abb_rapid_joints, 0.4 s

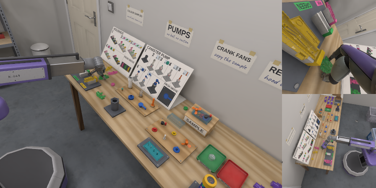R joints 23 83 165 40 -63 -107, 749 -180 15, 36 -18 -91, 45 89 0, 24, tips 15 15 122, 15 75 123, 6 33 80, -8 30 72, -17 30 63. Torso joints 589. Base. Camera -54 -938 745, 69 35 -63, 52 -85 10
MoveAbsJ [22.9,82.6,164.6,40.4,-63.0,-107.0], vmax, fine, tool0;
g_MoveTo 24.3;
Set_thumb [14.6,14.6,122.0];
Set_index [15.3,74.9,123.3];
Set_middle [6.3,33.0,79.8];
Set_ring [-7.9,29.7,72.0];
Set_little [-16.8,30.3,63.5];
Set_torso [588.6];
Set_base [0.0,0.0,0.0];

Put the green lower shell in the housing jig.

MoveAbsJ [22.9,83.3,163.5,40.2,-63.5,-106.5], vmax, fine, tool0;
g_MoveTo 9.9;
Set_thumb [14.6,16.7,122.0];
Set_index [15.3,69.9,123.3];
Set_middle [6.9,32.6,76.2];
Set_ring [-7.9,28.7,68.0];
Set_little [-16.6,31.1,62.5];
Set_base [0.0,-0.1,0.0];
